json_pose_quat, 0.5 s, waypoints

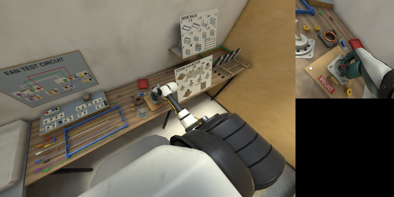R 455 -340 855, -1 0 -100, 95 30 -1, 11, tips 15 34 124, 24 61 126, 6 60 125, -10 40 62, -21 39 55. Base. Head -29 55. Camera 54 -37 1553, 50 -28 -82, -49 -87 0
{"arm": {"position": [0.455, -0.340, 0.855], "rotation": [0.004, -0.591, -0.807, 0.001], "gripper": 0.011, "thumb": [0.015, 0.034, 0.124], "index": [0.024, 0.061, 0.126], "middle": [0.006, 0.060, 0.125], "ring": [-0.010, 0.040, 0.062], "little": [-0.021, 0.039, 0.055]}, "base": [0.000, 0.000, 0.000], "head": [-0.507, 0.958]}

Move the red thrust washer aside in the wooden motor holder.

{"arm": {"position": [0.405, -0.341, 0.887], "rotation": [0.003, -0.591, -0.807, 0.005], "gripper": 0.000, "thumb": [0.016, 0.043, 0.121], "index": [0.023, 0.055, 0.123], "middle": [0.006, 0.056, 0.124], "ring": [-0.009, 0.041, 0.058], "little": [-0.021, 0.040, 0.052]}}
